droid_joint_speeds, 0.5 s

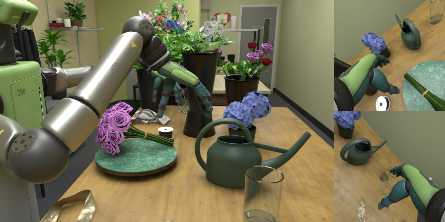R joints 82 36 -48 98 61 -100 37, 595 -171 321, 0 0 -100, 98 18 0, 96, tips 15 -12 123, 21 106 124, 4 106 125, -13 107 122, -28 104 102. L joints 80 71 -61 111 79 -73 32, 533 314 244, 0 -10 -99, -99 17 -2, 86, tips 15 2 125, 21 -97 126, 4 -99 125, -12 -99 122, -28 -99 105. Camera 578 -861 512, -3 96 -26, 100 3 -2

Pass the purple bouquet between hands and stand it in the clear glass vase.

[0.00, 0.00, 0.00, 0.00, 0.00, 0.00, 0.00, 0.00, 0.000, 0.000, 0.000, 0.000, 0.000, 0.000, 0.000, 0.000, 0.000, 0.000, 0.000, 0.000, 0.000, 0.000, 0.000, -0.25, 0.18, 0.07, -0.06, 0.68, 0.35, -0.91, 0.09, 0.000, 0.012, -0.002, 0.000, -0.003, -0.002, 0.000, 0.002, 0.000, 0.000, 0.000, 0.000, 0.000, 0.000, 0.000]
